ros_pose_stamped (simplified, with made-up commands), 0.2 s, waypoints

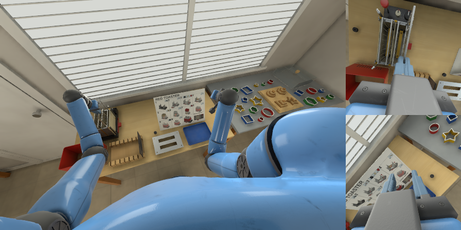R 510 -421 371, 62 -29 -73, -59 -78 -19, 40. L 675 341 283, 29 -1 -96, -1 -100 1, 3. Base. Camera 99 -19 914, 54 -15 -83, -27 -96 0
right_pose: {position: {x: 0.5099, y: -0.4211, z: 0.3708}, orientation: {x: 0.870, y: -0.327, z: 0.367, w: 0.031}}
right_gripper: {position: 0.0403}
left_pose: {position: {x: 0.6751, y: 0.3408, z: 0.2831}, orientation: {x: 0.989, y: -0.004, z: 0.149, w: 0.003}}
left_gripper: {position: 0.0033}
base: {forward: 0.0000, left: 0.0000, turn_left: 0.000}

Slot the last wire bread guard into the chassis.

right_pose: {position: {x: 0.5101, y: -0.4213, z: 0.3705}, orientation: {x: 0.870, y: -0.327, z: 0.367, w: 0.031}}
left_pose: {position: {x: 0.6755, y: 0.3408, z: 0.2778}, orientation: {x: 0.990, y: -0.003, z: 0.143, w: 0.006}}
left_gripper: {position: 0.0003}
